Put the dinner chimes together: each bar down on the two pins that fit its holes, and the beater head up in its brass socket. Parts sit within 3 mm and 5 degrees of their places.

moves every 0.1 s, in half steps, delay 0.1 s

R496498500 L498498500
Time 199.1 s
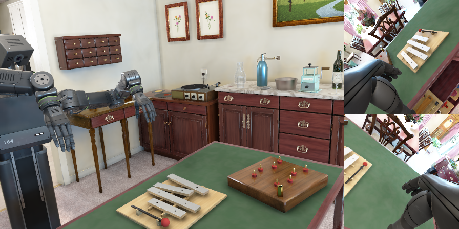C515 R417578461500600500562500421080t513490603i518589604m503590605r489590602l476588586e329522461 L464590566500600500438500579081t513510603i518411604m503410605r489410602l476412586e417580642

B501502502
B505506508
B510512516
B515518524
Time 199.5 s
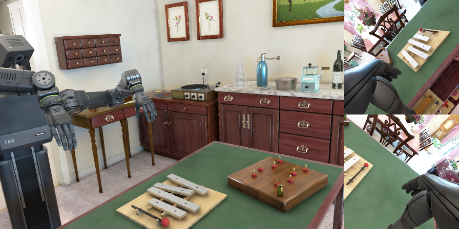C515 R420577463500600500563500422080t513490603i518589604m503590605r489590602l476588586e331522461 L466590568500600500437500578081t513510603i518411604m503410605r489410602l476412586e418580643

B520524531
B525530539
R500500502 B529535546
B532540552
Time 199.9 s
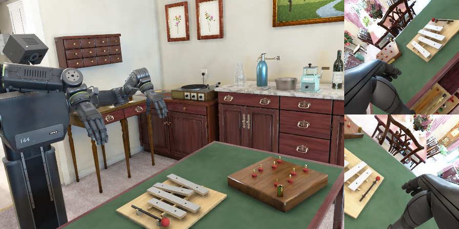C515 R447578474500600500572500430080t513490603i518589604m503590605r489590602l476588586e361522462 L481590584500600500428500570081t513510603i518411604m503410605r489410602l476412586e424580654

B534545558
B537549563
B540552567
B542555570
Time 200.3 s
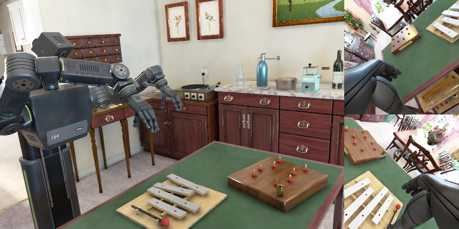C515 R481578495500600500581500442080t513490603i518589604m503590605r489590602l476588586e391522468 L497590609500600500418500558081t513510603i518411604m503410605r489410602l476412586e429580666

B543557573
B544559574
B545559575
B544559575
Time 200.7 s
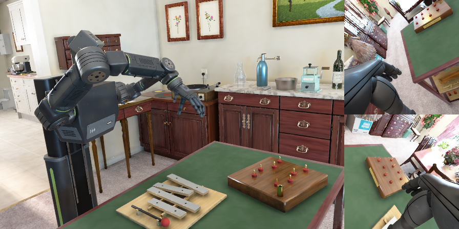C515 R526578537500600500593500463080t513490603i518589604m503590605r489590602l476588586e450522492 L514590651500600500407500537081t513510603i518411604m503410605r489410602l476412586e435580693

B543558574
B542556572
B541554569
B539551565
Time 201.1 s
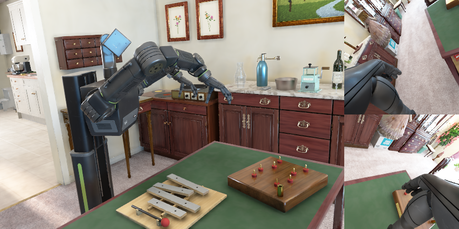C515 R556578582500600500599500484080t513490603i518589604m503590605r489590602l476588586e491522521 L520590691500600500401500516081t513510603i518411604m503410605r489410602l476412586e433580715

B537547561
B534543556
B530538550
B526533543
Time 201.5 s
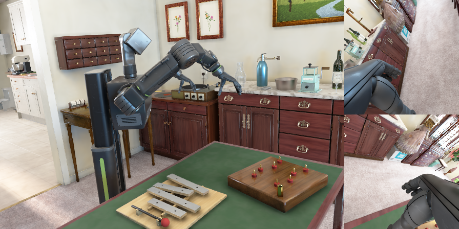C515 R572578616500600500600500499080t513490603i518589604m503590605r489590602l476588586e513522544 L520590719500600500400500501081t513510603i518411604m503410605r489410602l476412586e431580728

B522527536
L496496494 B518522528
B513516521
B508509513
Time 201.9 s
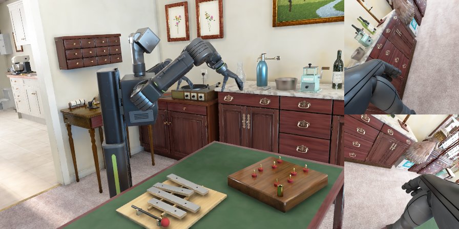C515 R579578642500600500600500509080t513490603i518589604m503590605r489590602l476588586e531522567 L516590739500600499400500491081t513510603i518411604m503410605r489410602l476412586e426580740

hold
hold
hold
hold
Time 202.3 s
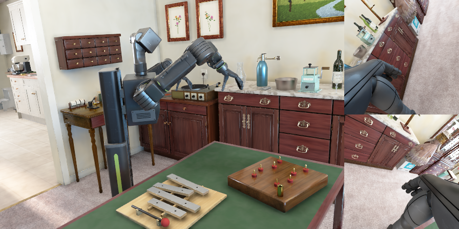C515 R579577643500600500599500510080t513490603i518589604m503590605r489590602l476588586e532522569 L515590739500600500401500490081t513510603i518411604m503410605r489410602l476412586e426580741

hold
R500498500 L500498500
R498486496e500488500 L498486496e500488500
R498468494e500472500 L498468496e500470500
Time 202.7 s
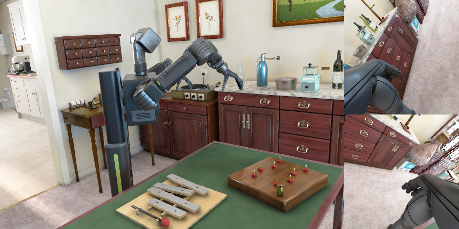C515 R579577644500600500599500510080t513490603i518589604m503590605r489590602l476588586e532521569 L516590740500600500401500490081t513510603i518411604m503410605r489410602l476412586e426580741

R498452496e500456502 L498452496e502456500
R498444498e500448502 L498442498e502448502
R498444498e500448504 L498444498e502446500
R498454498e502452502 L498454498e498450498
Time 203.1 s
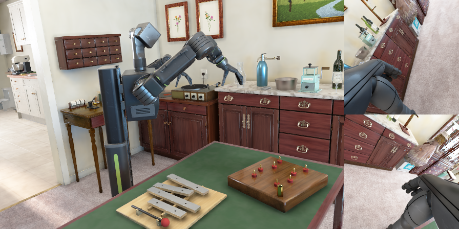C515 R579570644500600500599500510080t513490603i518589604m503590605r489590602l476588586e532516569 L516582740500600500401500490081t513510603i518411604m503410605r489410602l476412586e426574741

R498472498 L498472498e496468498
hold
hold
hold
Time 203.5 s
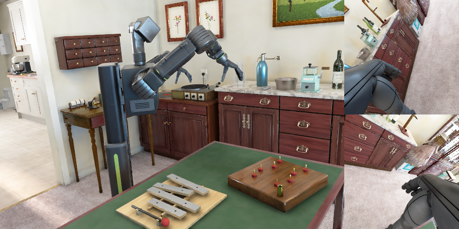C515 R579565644500600500599500510080t513490603i518589604m503590605r489590602l476588586e533509569 L516578740500600500401500490081t513510603i518411604m503410605r489410602l476412586e426567741

hold
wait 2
Rr500499500
Ri501500500r500485501l500495502
Ri502500500m501500500r500459492l503472506
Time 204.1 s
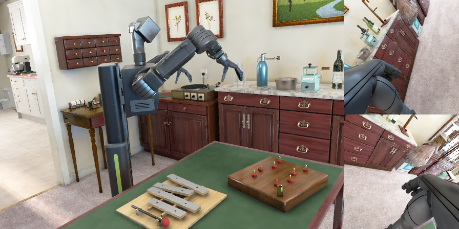C515 R579565644500600500599500510080t513490603i518589604m503590605r489585603l476586587e533509569 L516578740500600500401500490081t513510603i518411604m503410605r489410602l476412586e426567741

Rm502500500r502448467l506450491
Rr502464457l506453467
Rr501486465l502474462
Rr501498484l501496475
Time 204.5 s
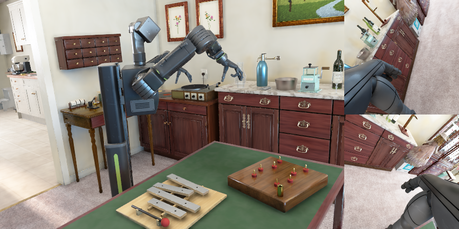C515 R579565644500600500599500510080t513490603i520589604m505590605r491534562l482531560e533509569 L516578740500600500401500490081t513510603i518411604m503410605r489410602l476412586e426567741

Rl501501492
hold
R496500496502500502500r500500499l501500498
R492506495507500508500
R484516495513502517500l500500499
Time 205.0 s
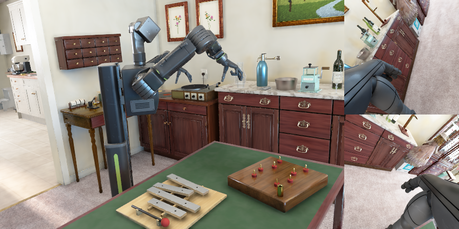C515 R579565644500600500599500510080t513489603i520589604m505590605r492533556l483532552e533509569 L516578740500600500401500490081t513510603i518411604m503410605r489410602l476412586e426567741

R476526494522504529500e510518473
R465532492531506542500l500501499e513524461
R455532493540510554500r500501500e517532449
R447528493548514563500e520542437
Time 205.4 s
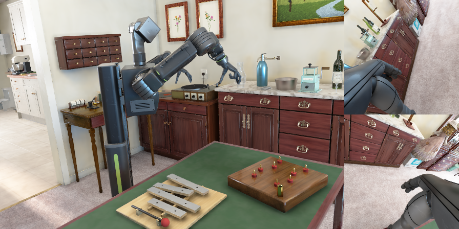C515 R575569644485598511599514509080t513489603i520589604m505590605r492533556l482532551e534512564 L516578740500600500401500490081t513510603i518411604m503410605r489410602l476412586e426568741

R443520494559520572500e519552425
R443506494567526580500e514560413
R451488489576536589500e510570403
R467468482582544595500e501580394
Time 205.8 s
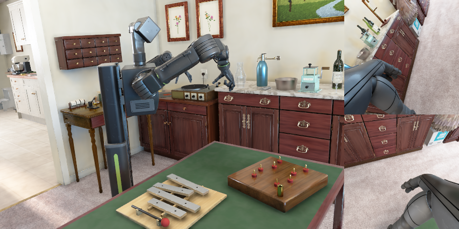C515 R565573644453576544587548510080t513489603i520589604m505590605r492534556l482533550e537520552 L516578740500600500401500490081t513510603i518411604m503410605r489410602l476412586e426568741

R490452469589556600500e490590386
R521442449591568604500e476592383
R553440422589580608500e460594380
R585452388586590615500e444594381
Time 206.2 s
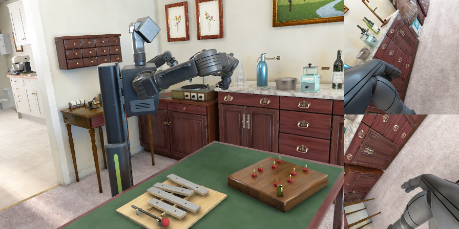C515 R562564642447512584553582522080t513489603i520589604m505590605r492534556l482533550e536533533 L516578740500600500401500490081t513510603i518411604m503410605r489410602l476412586e426568741

R607478353582598619500e426592383
R618516316576606623500e408586388
R612562284566610626500e389576393
R588608260557612631500e375562402
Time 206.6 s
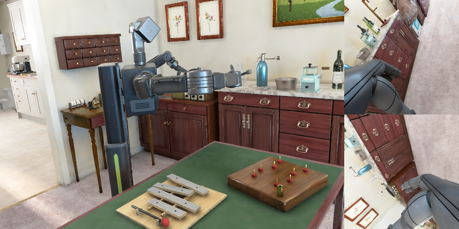C515 R580557620513451586512587548080t513489603i520589604m505590605r492534556l482533550e524548513 L516578740500600500401500490081t513510603i518411604m503410605r489410602l476412586e426567741

R548648248551610635500
R497676248545606637500 L498498498
R440690261541600640500
R386686285537592638500
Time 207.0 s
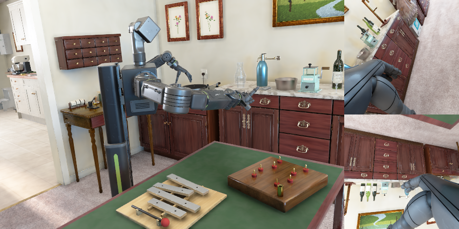C515 R593584571594482528489563577080t513489603i520589604m505590605r492534556l482533550e495557495 L516577740500600500401500490081t513510603i518411604m503410605r489410602l476412586e426567741

R339668310537584634500
R309634338538576624500e344464482 Le498500500
R295596369539570612500e349448496
R291560402541564602500e364436511
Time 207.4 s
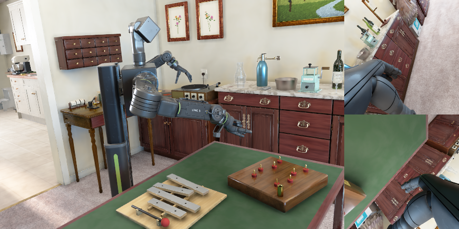C515 R570611541588546488493538592080t513489603i520589604m505590605r492534556l482533550e474555491 L516577740500600500401500490081t513510603i518411604m503410605r489410602l476412586e426567741

R303530427542560591500e373434520
R327504423545568579500e386432532
R356484409543578567500e398432539
R381470404540582554500e411432544
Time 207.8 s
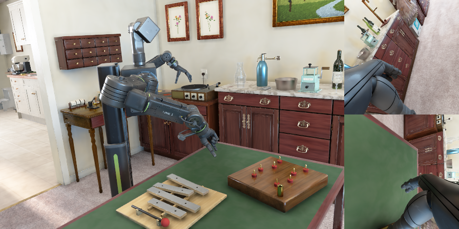C515 R531620524537591481520512597080t513489603i520589604m505590605r492534556l482533550e447541496 L515577740500600500401500490081t513510603i518411604m503410605r489410602l476412586e426567741

R402460412535578542500e427436545
R421454429530568532500e439440544
R438452444526558524500e454450539
R451458457519546517500e464460534
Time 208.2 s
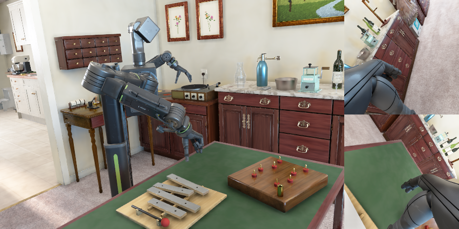C515 R515615511510599490555503583080t513489603i520589604m505590605r492534556l482533550e437533502 L515577739500600500401500490081t513510603i518411604m503410605r489410602l476412586e426567741

R466466470515534511500e476468526
R479478481510522505500e485480517
R489488491
hold
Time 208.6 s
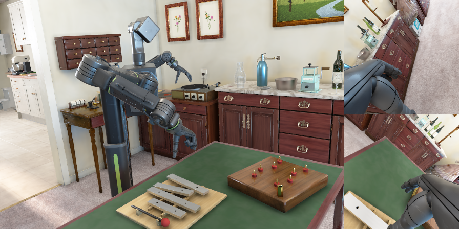C515 R507608505501600500574500568080t513489603i520589604m505590605r492534556l482533550e432527507 L515577740500600500401500490081t513510603i518411604m503410605r489410602l476412586e426567741

R500498498
hold
hold
R500510500t500501500i500497501m500499500
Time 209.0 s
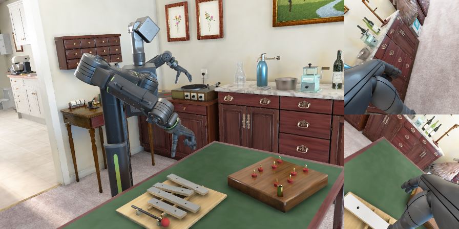C515 R507608505500600500574499567080t513489603i520589604m505590605r492534556l482533550e432527507 L515577740500600500401500490081t513510603i518411604m503410605r489410602l476412586e426567741

R500520500t500506501i500491501m500493500
R500530500t500512501i500486501m500488500
R500532500t500515501i500488500m500488500
R500532500t500513500i500490500m500488500
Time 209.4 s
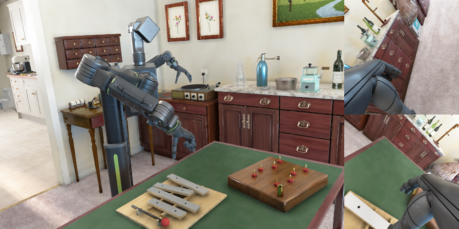C515 R507611505500600500574499567072t513496604i520579606m505583605r492534556l482533550e432528506 L515577740500600500401500490081t513510603i518411604m503410605r489410602l476412586e426567741

R500532500t500512500i500490500m500488500
R500532500t500506500i500496500m500490500
R500532500t500506500i500496500m500495500
R500532500t500503500m500499500
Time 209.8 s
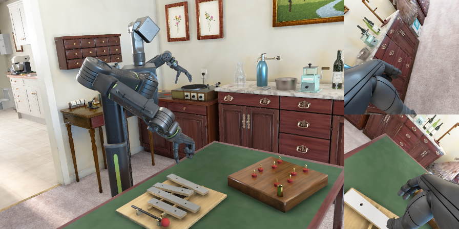C515 R507617505501600500574499567043t513511605i520568606m505567605r492534556l482533550e434532504 L515577740500600500401500490081t513510603i518411604m503410605r489410602l476412586e426567741

R500532500t500510499i500494499m500497499r500500498l500500499
R500532500t500501500i500499500m500499500r500500499l500499500
R500532500m500499500l500500501
R500532500r500500501l500500501
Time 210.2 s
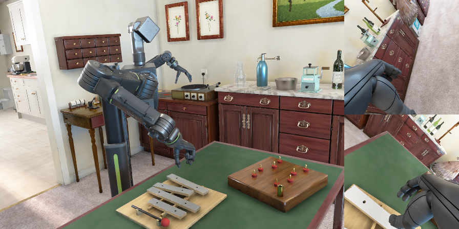C515 R507622505501600500574499567034t513517604i520563605m505565605r492534555l482533549e435534503 L515577740500600500401500490081t513510603i518411604m503410605r489410602l476412586e426567741

R500532500
R500530500
R500528500
R500518500
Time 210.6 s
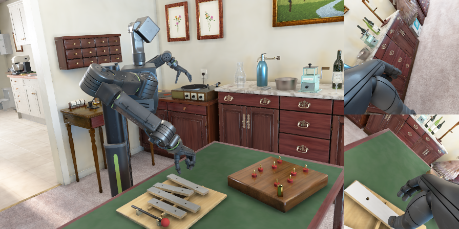C515 R507628505501600500574499567038t513514605i520565606m505565605r492534556l482533550e437537501 L515577740500600500401500490081t513510603i518411604m503410605r489410602l476412586e426567741

hold
R500502500
hold
hold
R502514498
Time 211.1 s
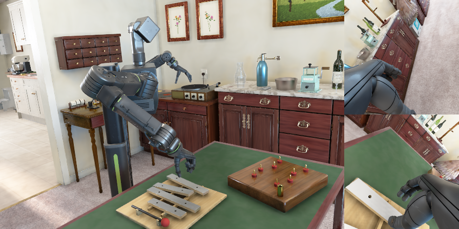C515 R507630505500600500574500567038t513514605i520565606m505565605r492534556l482533550e438538500 L515577740500600500401500490081t513510603i518411604m503410605r489410602l476412586e426567741

R506530496
R506544494
R506548494e527522484
R502544498e525518486
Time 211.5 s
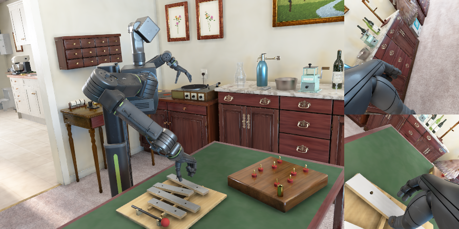C515 R508636504501600501574499567038t513514605i520565606m505565605r492534556l482533550e440542498 L515577739500600500401500490081t513510603i518411604m503410605r489410602l476412586e426567741

R500534500e517514491
R500520500e508512495
Re504506498
hold
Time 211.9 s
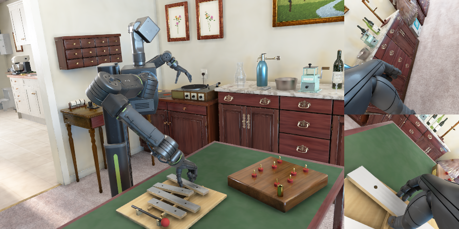C515 R508640504500600500574499567038t513514604i520565606m505565605r492534556l482533550e442544497 L515577740500600500401500490081t513510603i518411604m503410605r489410602l476412586e426567741

hold
hold
R500506500t500503500i500497500m500497500
Rt500505500i500495500m500495500
Rm500495500
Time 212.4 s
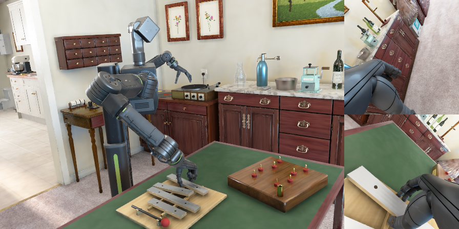C515 R508640504500600500574500567037t513514604i520565606m505563605r492534556l482533550e443544497 L515577740500600500401500490081t513510603i518411604m503410605r489410602l476412586e426567741

Ri500494500m500495500
Rt500505500i500494500
Rt500505500i500494500
Rt500506500
Rt501508499i500494499m500496499r500500499l500500499
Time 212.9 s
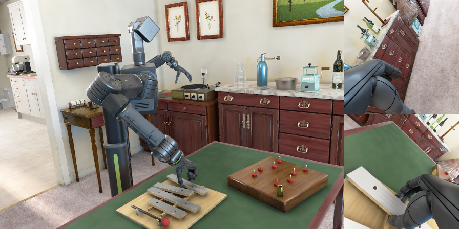C515 R508640504501600500574499567031t513516605i520562606m505558605r492534556l482533550e443544497 L515577740500600500401500490081t513510603i518411604m503410605r489410602l476412586e426567741

Rt501516496i499491498m500492497r500500497l500500498
Rt502523493i499490497m500488495l501500498
R500504498i499492498r500500498l501500498
R500490500500502500500t502523493i499491498m499488496r500500498l501500498
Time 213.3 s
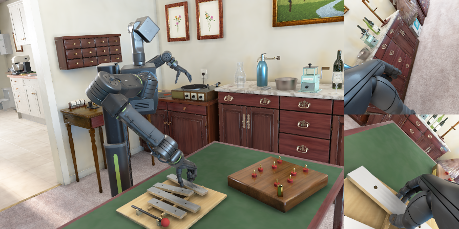C515 R508640504500600500574500567026t513518604i520558605m506557605r492534553l482533548e443543497 L515577740500600500401500490081t513510603i518411604m503410605r489410602l476412586e426567741

R500470500t502523493r500500498
R502440500r500500498l500500498
R504412502t501518495i499492498m500489496r500500498l500500498
R522398505t501517496r500500498
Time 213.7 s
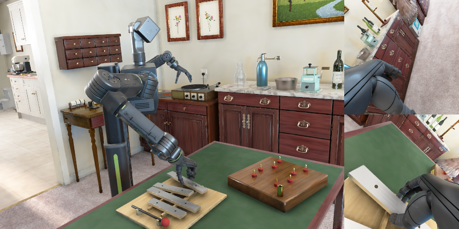C515 R508636504500600500574500567026t513519604i520558605m505557605r492534551l483533546e441541498 L516577739500600500401500490081t513510603i518411604m503410605r489410602l476412586e426567741

R547398507500502500500t501516496i500493498m500490496r500500498l500500498
R581420511t501515497m499491497l500501498
R605448513t501515497i500495499r499501498
R623472516502502500500i499495499
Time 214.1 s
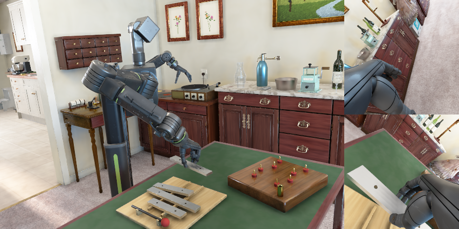C515 R517618505500600499575501566026t513518605i520558605m505557605r492534549l482533544e444533499 L515577740500600500401500490081t513510603i518411604m503410605r489410602l476412586e426567741

R627486516502504500500t501515496m500492497l500501499
R629494518500504498500t501514497i499495499r500501499
R629498518500504498500t501513497
R629498518500504498500t501514497r500501500
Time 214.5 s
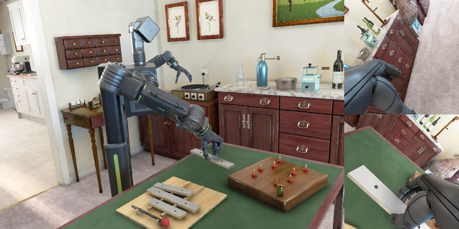C515 R536616507499600500576501565026t513519605i520558605m505557605r491535547l482535543e456536495 L516577739500600500401500490081t513510603i518411604m503410605r489410602l476412586e426567741

R629498518500504498500t501515496r500501500
R629498518500504498500
R629498516500504498500
R629496516500504498500t500516496i500494499m500491497
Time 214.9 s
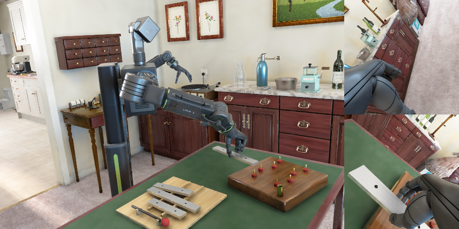C515 R561616510499600501577500564026t513519604i520558605m505557605r492536547l482535543e477549492 L516577739500600500401500490081t513510603i518411604m503410605r489410602l476412586e426567741

R627496516498504496500t500517495i499493498m500490496
R627496518498504496500
R627498518498504498500
R629498518498504498500t501519495m499489496
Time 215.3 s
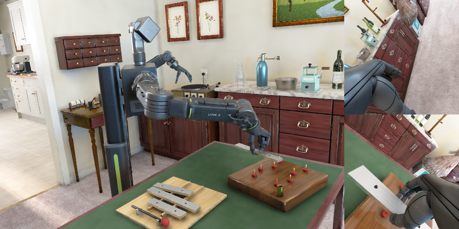C515 R580615512500600501578500562026t513519604i520558605m506557605r492536547l482535543e491561494 L516577739500600500401500490081t513510603i518411604m503410605r489410602l476412586e426567741

R627498518498504498500t502521494i500492498m499488496
R619500516t502522494i499491498
R605504515i499491498m500488495
R577510511t501521494
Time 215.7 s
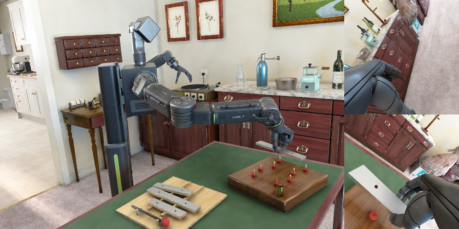C515 R605616515499600501580500560026t513519604i520558605m505557605r492536547l482535543e517571509 L516577739500600500401500490081t513510603i518411604m503410605r489410602l476412586e426567741

R549514509t501520494i499492498
R522512505t501518495i500493498m499490496
Rt501517496i500494499
R500500498t501516496
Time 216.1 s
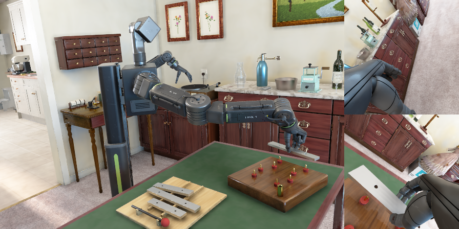C515 R613618517500600500580500560026t513519604i520558605m505557605r492536547l482535543e524572516 L516577740500600500401500490081t513510603i518411604m503410605r489410602l476412586e426567741

hold
Rt500515497i499494499m500491497
Ri499495499
Rt500514497
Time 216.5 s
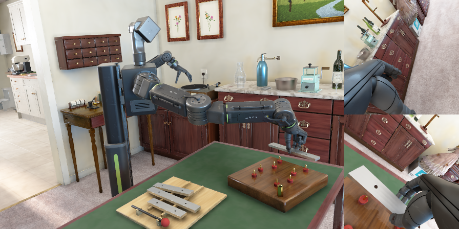C515 R614618516500600500580500560026t513518604i520558606m505557605r492536547l482535543e524572516 L516577740500600500401500490081t513510603i518411604m503410605r489410602l476412586e426567741

Rt501513497i500496499m500492497
R496494500t500512497m500493497
Ri500497499
hold
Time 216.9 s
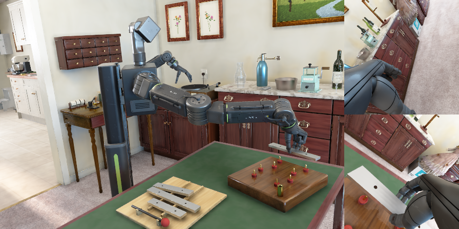C515 R614618516500600500580500560027t513518605i520558606m506557605r492536547l482535543e524572516 L516577740500600500401500490081t513510603i518411604m503410605r489410602l476412586e426567741

Rt501515497i499495499m499491497
Rt501518495i499493498m499489496
Rt501520495i499492498m499488496
R498506498
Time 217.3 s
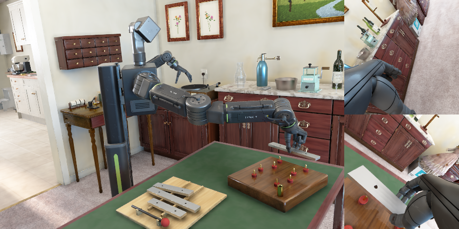C515 R613618516500600500580500560026t513519604i520558605m505557605r492536547l482535543e524572516 L516577740500600500401500490081t513510603i518411604m503410605r489410602l476412586e426567741

R498520498
R498534498500500498500t501519495i499493499m500489496
R496544500t501517496i499494499
R496542500500498498500t501516496m499490496
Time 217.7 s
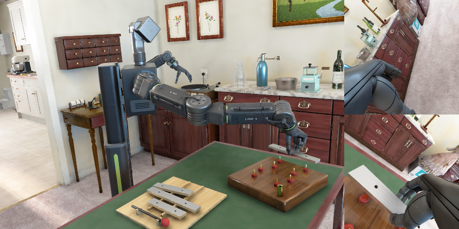C515 R613622516501600500580500560026t513519605i520558606m506557605r492536547l482535543e524574517 L516577740500600500401500490081t513510603i518411604m503410605r489410602l476412586e426567741

R496534500t501515497i500495499m499492497
R498524500t501514497
R498520500t501513497i500496499
R498520500t500512497
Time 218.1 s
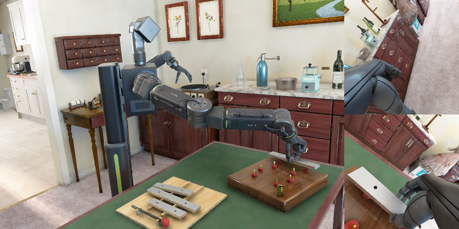C515 R613628516501600500579499561026t513518605i520558606m505557605r492536547l482535543e525576518 L516577740500600500401500490081t513510603i518411604m503410605r489410602l476412586e426567741

R498520500
R498516498t501513497
Rt501515497i499495499m500491497
Rt502517496m500490496
